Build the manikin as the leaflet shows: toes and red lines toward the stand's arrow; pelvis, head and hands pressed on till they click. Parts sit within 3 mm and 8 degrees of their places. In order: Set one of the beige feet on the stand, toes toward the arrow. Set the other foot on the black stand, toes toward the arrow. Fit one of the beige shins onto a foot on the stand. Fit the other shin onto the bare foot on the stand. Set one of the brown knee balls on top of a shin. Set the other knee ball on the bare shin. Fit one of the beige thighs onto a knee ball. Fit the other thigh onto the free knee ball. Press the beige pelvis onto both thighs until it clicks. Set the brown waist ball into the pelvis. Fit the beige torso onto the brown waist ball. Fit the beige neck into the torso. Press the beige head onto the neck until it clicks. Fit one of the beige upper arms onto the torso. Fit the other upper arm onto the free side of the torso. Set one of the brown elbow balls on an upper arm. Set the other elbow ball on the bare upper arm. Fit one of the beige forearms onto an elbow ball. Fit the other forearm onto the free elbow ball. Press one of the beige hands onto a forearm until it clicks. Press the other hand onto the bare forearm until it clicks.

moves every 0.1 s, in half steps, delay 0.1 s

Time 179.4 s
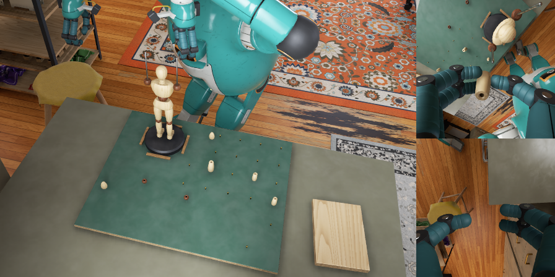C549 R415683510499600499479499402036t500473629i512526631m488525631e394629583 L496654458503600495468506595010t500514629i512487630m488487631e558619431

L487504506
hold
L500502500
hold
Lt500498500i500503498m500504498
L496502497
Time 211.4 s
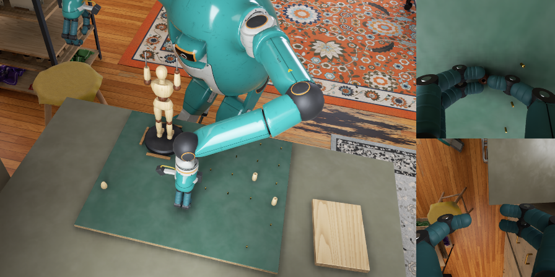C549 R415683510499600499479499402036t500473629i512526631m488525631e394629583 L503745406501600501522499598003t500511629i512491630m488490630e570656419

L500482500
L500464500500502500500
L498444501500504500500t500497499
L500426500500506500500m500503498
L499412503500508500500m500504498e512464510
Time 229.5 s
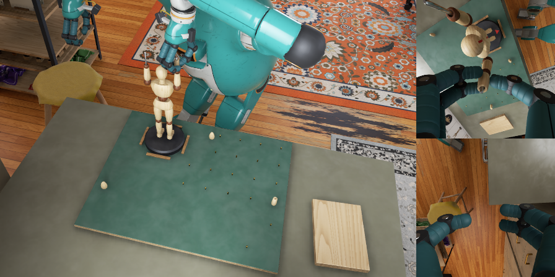C549 R415683510499600499479499402036t500473629i512526631m488525631e394629583 L494666459492600496567508574009t500514630i512487631m488489630e564624428

L500452500i500496500e496480511
L506450495502496499500m500497500
L518460487502488499500m500498500
L540492469502478499500
L565524450504472498500
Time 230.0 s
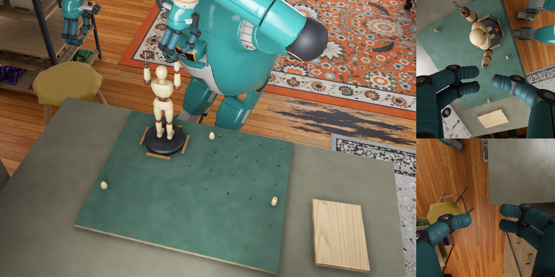C549 R415683510499600499479499402036t500473629i512526631m488525631e394629583 L498656455492600497560507580016t500517630i512484631m488485631e568623430

L574546443504470498500
L574554446504472498500
L574558446504472498500
L572558447501470497500
L570560447501470497500
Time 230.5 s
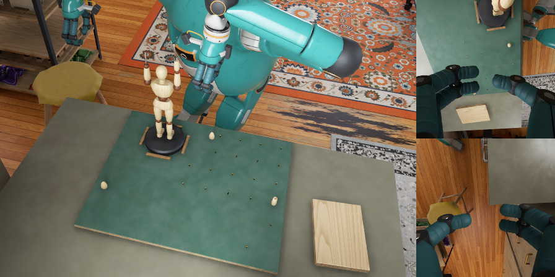C549 R415683510499600499479499402036t500473629i512526631m488525631e394629583 L517670441494600499538503593016t500517630i512484631m488484631e588633432

L568562448504472498500
L568562448504472498500
L566564449501470497500e555530540
L566564449501470497500
L565564450501472497500
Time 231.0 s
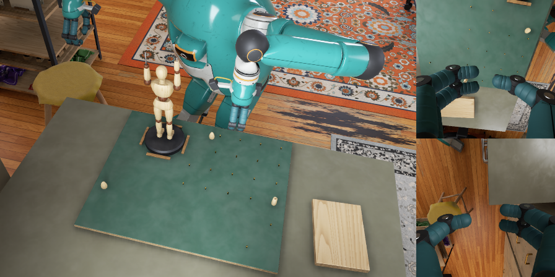C549 R415683510499600499479499402036t500473629i512526631m488525631e394629583 L538689425497600500507500600016t500517630i512484631m488484631e610645445

L565566452500470496500
L565568450499470498500
L563570451499470498500
L562572454501470497500e517508521
L557576456501472497500e511508513
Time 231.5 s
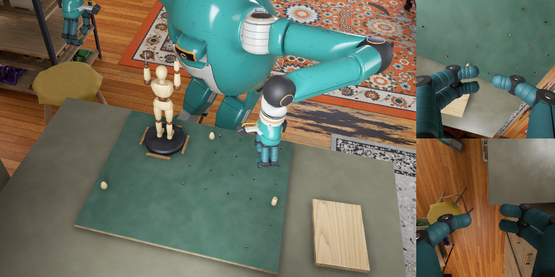C549 R415683510499600499479499402036t500473629i512526631m488525631e394629583 L556708412499600501479499598016t500517630i512484631m488484631e618647453

L551578459499472498500
L543576470499474498500
L531570478499478498500
L516558488499482498500
L508544494499488498500
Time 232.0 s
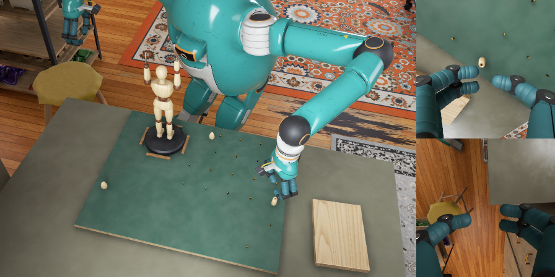C549 R415683510499600499479499402036t500473629i512526631m488525631e394629583 L566728404501600501457499590016t500517630i512484631m488484631e617646452

L502522499500494500500
hold
hold
hold
hold
L500512500
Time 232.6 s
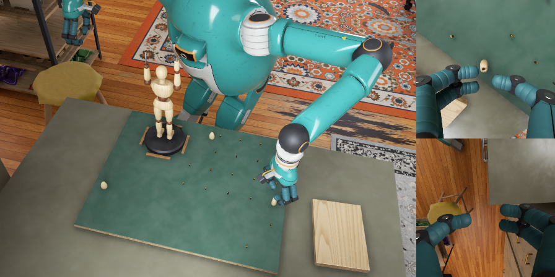C549 R415683510499600499479499402036t500473629i512526631m488525631e394629583 L566731404501600501455499589016t500517630i512484631m488484631e616646452

L502524499498500501500
L502532499
L502538499e491506487
L499538498500498500500e490506485
L499534498e492500488
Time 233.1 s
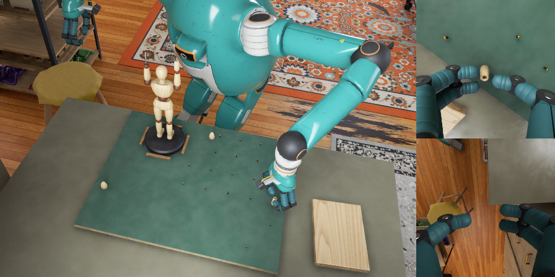C549 R415683510499600499479499402036t500473629i512526631m488525631e394629583 L566740404501600501454500589016t500517630i512484631m488484631e614647449

L500528500e493500490
L501518502
L500508500
hold
hold
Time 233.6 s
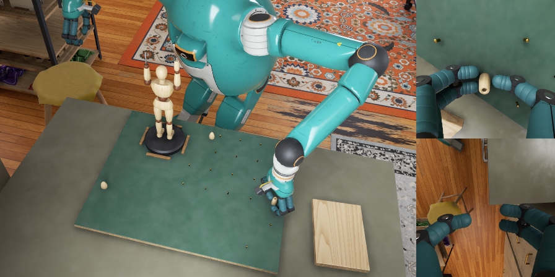C549 R415683510499600499479499402036t500473629i512526631m488525631e395629583 L567744404501600501454500589016t500517630i512484631m488484631e613647447

Lt500495500i500505500m500504500
Lt500494500m500505500
Li500506500m500505500
Lt500499500i500506500m500505500
Lt500502500i500506500m500500499
Lt500502499i500503499m500499499
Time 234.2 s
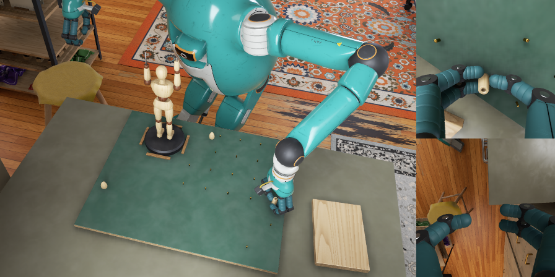C549 R415683510499600499479499402036t500473629i512526631m488525631e395629583 L567744404501600501454500589006t500514630i512491631m488489631e613647447

Lt500497498i500500499m500502499
Lt500496498i500501498m500503499
hold
hold
L500496500m500503499
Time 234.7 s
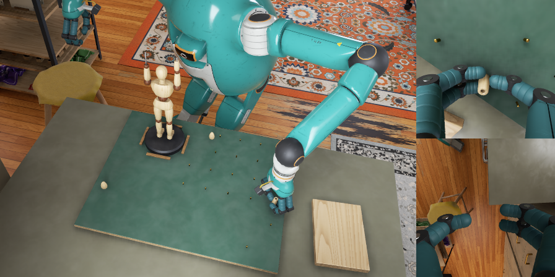C549 R415683510499600499479499402036t500473629i512526631m488525631e395629583 L567744404501600501454500589005t500513629i512492630m488489630e613647447

L500488500
L500476500
L500464500500502500500
L498446501500508500500
L496430502500512500500m500504499
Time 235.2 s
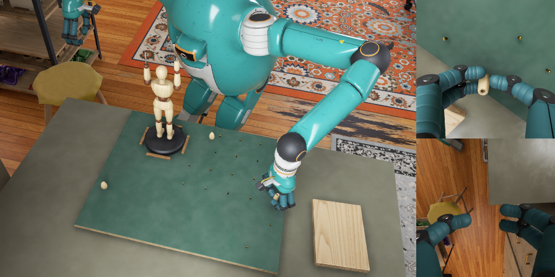C549 R415683510499600499479499402036t500473629i512526631m488525631e395629583 L567738404501600501455500589005t500513629i512492630m488489631e614647449

L492416506498514501500t500497499
L487406509500516500500i500502500m500504498e514504520
L477404516500520500500t500496498e507508510
L466408521499522498500m500504497e499502498
L456414528499522498500i500502499m500505497e492500488
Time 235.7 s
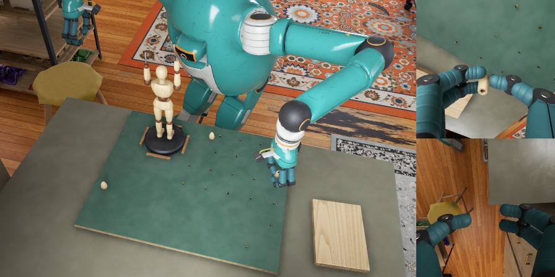C549 R415683510499600499479499402036t500473629i512526631m488525631e394629583 L561710408500600499472501596004t500512629i512493630m488489631e619647455

L449420532500522500500
L444426535500522500500
L438430537500524500500
L435432541502524499500
L434436542502522499500
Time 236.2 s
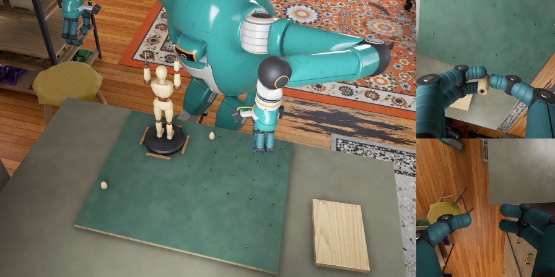C549 R415683510499600499479499402036t500473629i512526631m488525631e394629583 L545690418500600498494502600004t500512629i512493630m488490631e612645447

L430438544500522500500
L430442544500524500500
L428444544500524500500
L426446545500522500500
L427446547500522500500e427462465
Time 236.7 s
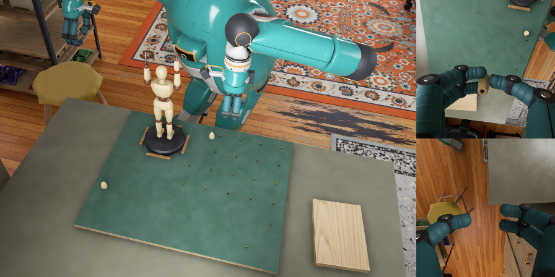C549 R415683510499600499479499402036t500473629i512526631m488525631e394629583 L525673430500600497516503599004t500512629i512493630m488490631e596638435

L426448548500522500500
L425450546500522500500
L423454547500522500500
L423454547498522501500
L424456549500522500500
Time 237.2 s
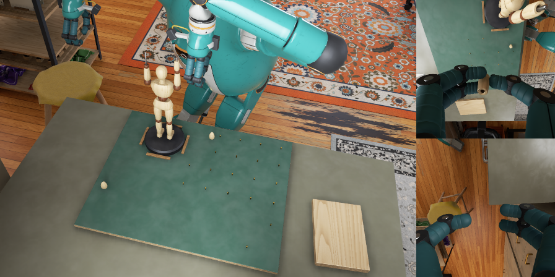C549 R415683510499600499479499402036t500473629i512526631m488525631e394629583 L506661442500600497535503594004t500512629i512493630m488490631e577629430

L422458550500522500500e410460502
L420460551498522501500e410458511
L420468551497524499500i500501500m500506496e410464516
L420478551499524498500e411472519
L428494544500522500500
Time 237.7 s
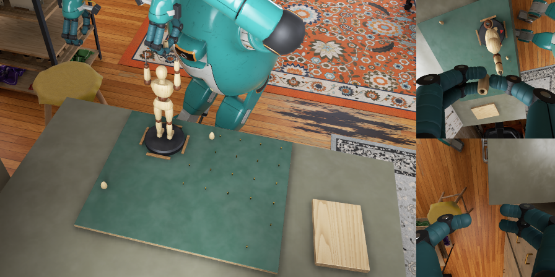C549 R415683510499600499479499402036t500473629i512526631m488525631e394629583 L482650457500600495556504582004t500512629i512493630m488490630e546617432

L442512536498522501500
L464526522498518501500
L485532510500512500500
L496522502
hold
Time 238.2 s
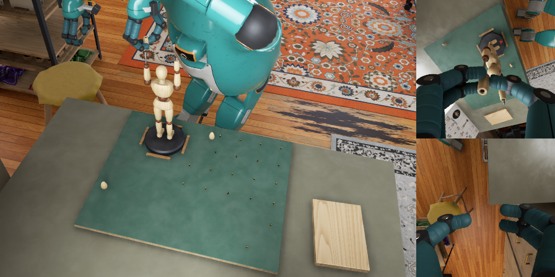C549 R415683510499600499479499402036t500473629i512526631m488525631e394629583 L473655463500600495567504574004t500512629i512493630m488490630e537618433

L500500500501500502500
hold
hold
L498504501496500500500
L496508502492500502500
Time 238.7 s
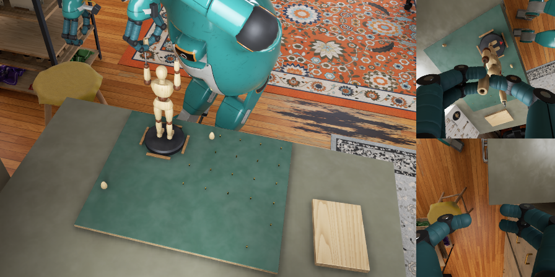C549 R415683510499600499479499402036t500473629i512526631m488525631e394629583 L473655463499600495567504574004t500512629i512493630m488490630e537618433

L495510503494500501500
L496510502496500500500
L497510499
L499508498
L500506500
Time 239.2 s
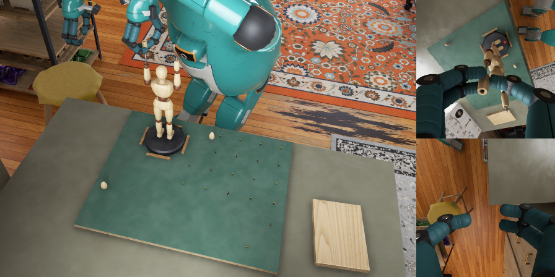C549 R415683510499600499479499402036t500473629i512526631m488525631e394629583 L472658463499599490567508573004t500512629i512493630m488490630e536618433

L500506500
L500508500
L500510500
L501508502
hold
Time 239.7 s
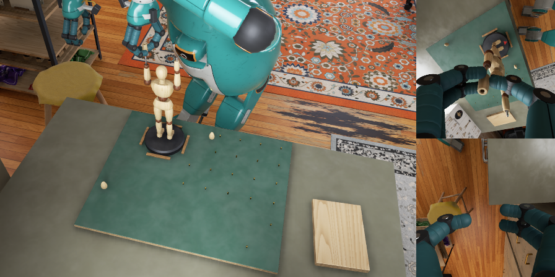C549 R415683510499600499479499402036t500473629i512526631m488525631e394629583 L473660463499599490567508573004t500512629i512493630m488490630e536619433

L500500500
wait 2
L500508500
L500518500
L498526501e503504496
L498530501
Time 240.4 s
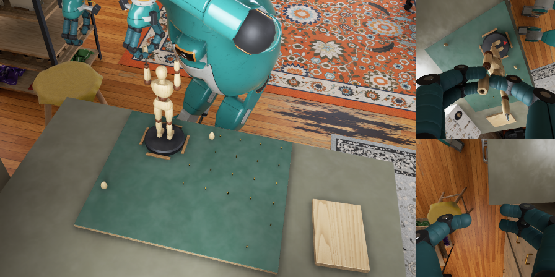C549 R415683510499600499479499402036t500473629i512526631m488525631e394629583 L472663463499600490567508573004t500512629i512493630m488490630e536620432

L500526500
L499520498
L500512500
L500504500
hold
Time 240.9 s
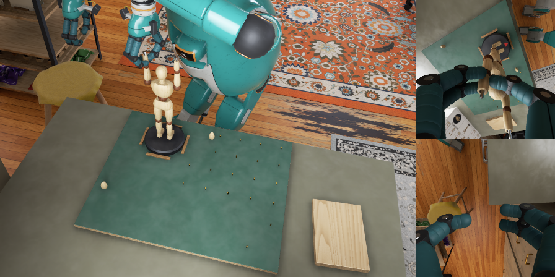C549 R415683510499600499479499402036t500473629i512526631m488525631e394629583 L472669463499599490567508573004t500512629i512493630m488490630e536622431

hold
L500498500t500497500i500500501m500505497
L500496500t500499500i500500501m500502499
L500490500t500501500i500499500m500499500
L500482500t500502499i500498499m500498500
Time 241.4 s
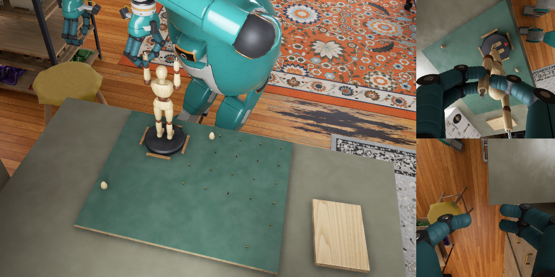C549 R415683510499600499479499402036t500473629i512526631m488525631e394629583 L472667463499599490567508573005t500513630i512492631m488489631e536621431

L500466500t500503499i500497499m500497499
L500450500t500504500i500496500m500496500
L499440498500496500500t500504500i500492500m500496500e500474518
L495438494501490502500t500502500i500494500
L480456468501480502500
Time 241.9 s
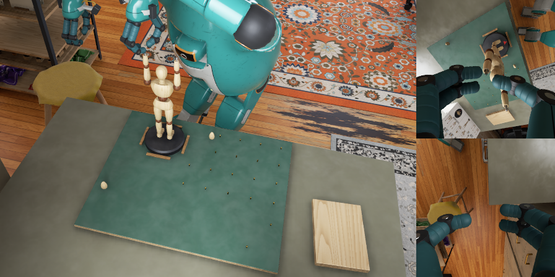C549 R415683510499600499479499402036t500473629i512526631m488525631e394629583 L472654462498600490565508576016t500518629i512485630m488484631e536616435

L464482440504470503500
L456520424505466502500
L455548422503468501500e483524488
L455564422501470502500e482528487
L457570427502470504500e481534485
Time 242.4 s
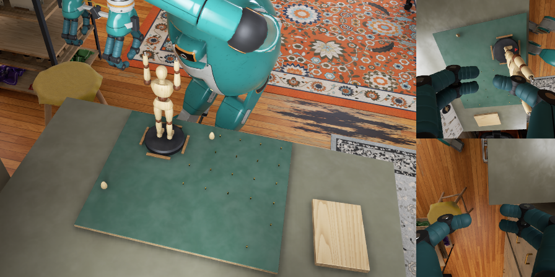C549 R415683510499600499479499402036t500473629i512526631m488525631e394629583 L460660443500600493540506592017t500518629i512484630m488484631e531621433

L459576431504470503500
L460576433504472503500
L462580436501472502500
L464584442501470502500
L469588446501470502500
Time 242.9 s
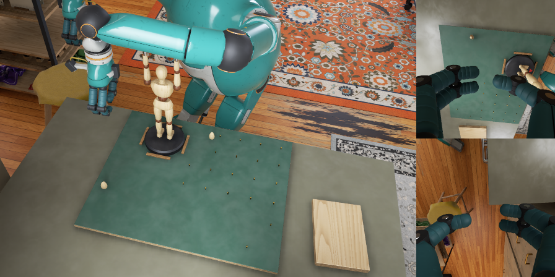C549 R415683510499600499479499402036t500473629i512526631m488525631e394629583 L451680427500600496516504599017t500518629i512484630m488484631e525630430

L472592452503472501500
L475596459503472501500e473544495
L479598466501474502500
L485600474501476502500
L490604480503476501500
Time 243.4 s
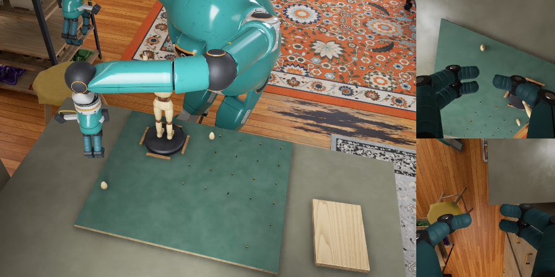C549 R415683510499600499479499402036t500473629i512526631m488525631e394629583 L444709415501600499486501599017t500518629i512484630m488484631e516647428

L493596490501480502500
L496586496501484502500
L497568499501488502500
L500550500500492500500
L500526500
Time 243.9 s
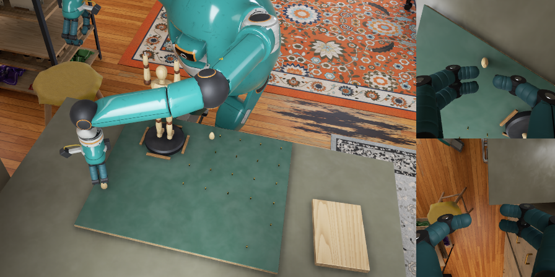C549 R415683510499600499479499402036t500473629i512526631m488525631e394629583 L443729413500600500473500596017t500518629i512484630m488484631e514657427

hold
L500500500
hold
L500502500
L501510502
L503522501500502500500
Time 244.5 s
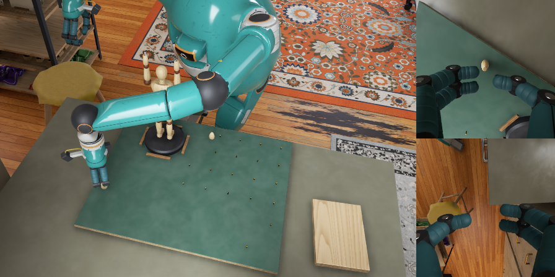C549 R415683510499600499479499402036t500473629i512526631m488525631e394629583 L443733413501600500472500596017t500518629i512484630m488484631e514659427

L503532501500504500500
L500536500
L500536500
L500532500
L500526500
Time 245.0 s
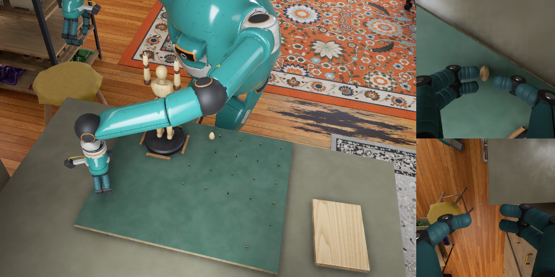C549 R415683510499600499479499402036t500473629i512526631m488525631e394629583 L443742414501600500474500597017t500518629i512484630m488484631e513664427

L500520500
hold
L500502500
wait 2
Lt500494500i500505500m500505500
hold
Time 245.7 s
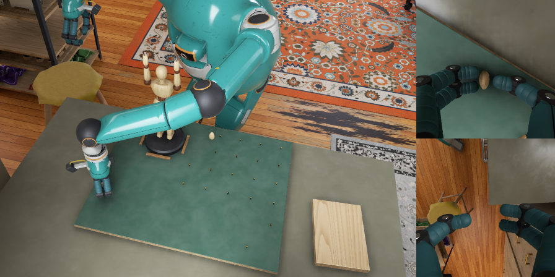C549 R415683510499600499479499402036t500473629i512526631m488525631e394629583 L443744414501600500474500597015t500517629i512485630m488484631e513665428

Lt500495500i500505500m500505500
Lt500497500i500505500m500505500
Lt500502500i500505500m500505500
Lt500501499i500501499m500501499
Lt500498498i500501498m500501498
Lt500495497i500501498m500501498
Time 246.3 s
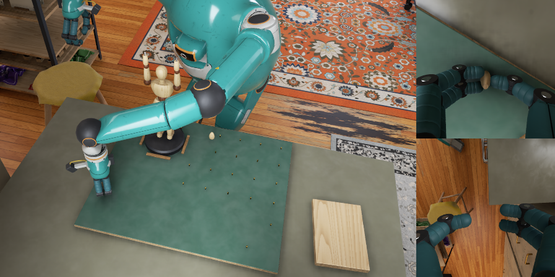C549 R415683510499600499479499402036t500473629i512526631m488525631e394629583 L443744413501600500474500597007t500514629i512490631m488490631e513665428

hold
Lt500497499i500502499m500502499
Lt500498500
hold
hold
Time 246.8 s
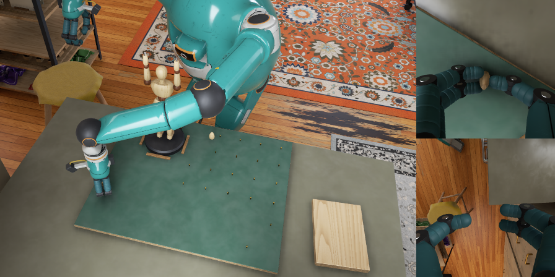C549 R415683510499600499479499402036t500473629i512526631m488525631e394629583 L443744414501600500474500597005t500512628i512490630m488489630e513665428

L500494500
L500488500
L500474500500502500500
L500460500e502472499
L500438500500504500500
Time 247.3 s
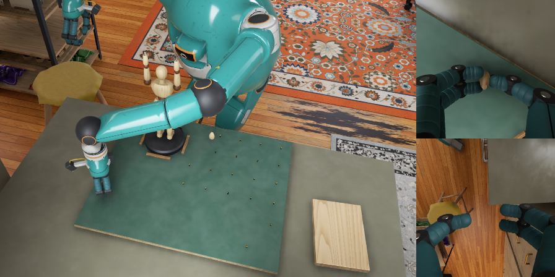C549 R415683510499600499479499402036t500473629i512526631m488525631e394629583 L443740414501600500475500597006t500512629i512490630m488489630e514662427

L504422503500508500500
L507408505500508500500
L512400510499510498500
L520398517499512498500
L528400524500512500500
